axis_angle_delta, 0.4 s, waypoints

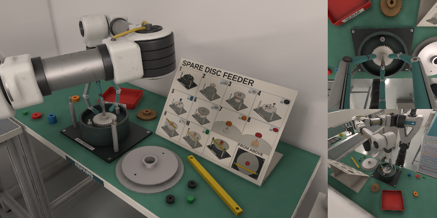R 482 -59 113, 1 0 -100, -52 -86 -1, 44, tips 0 -28 200, 25 14 199, -25 14 199. Base. Camera -64 -774 627, 67 54 -51, 62 -78 0

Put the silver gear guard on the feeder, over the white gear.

position: -0.2 -1.4 8.0; rotation: -0.40 0.91 -0.08 0.1; gripper: 6.0; thumb: 0.0 -0.9 0.0; index: 0.8 0.4 0.0; middle: -0.7 0.4 0.0
base: -0.1 0.0 0.0
